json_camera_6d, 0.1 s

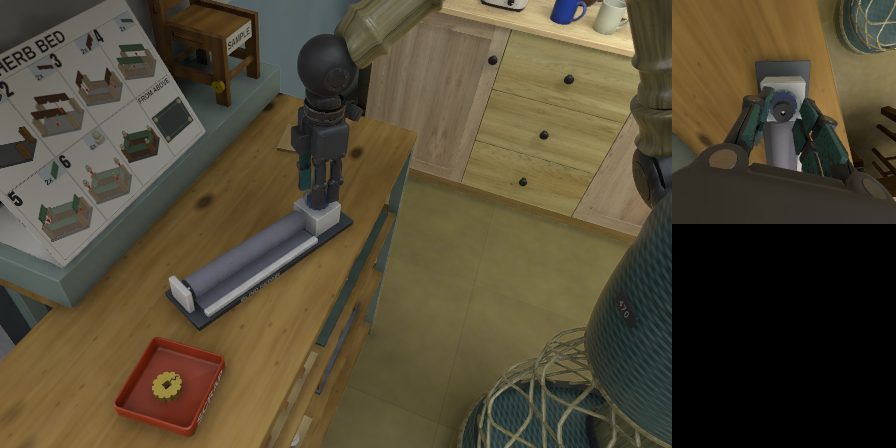R -31 -65 889, -8 70 71, 47 65 -59, 37. Camera 686, 8 -70 -71
{"arm": {"position": [-0.031, -0.065, 0.889], "rotation": [0.878, -0.286, 0.383, 0.471, 0.652, -0.594], "gripper": 0.037}}

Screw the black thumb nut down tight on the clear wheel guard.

{"arm": {"position": [-0.031, -0.065, 0.890], "rotation": [0.853, -0.320, 0.413, 0.517, 0.636, -0.574], "gripper": 0.037}}
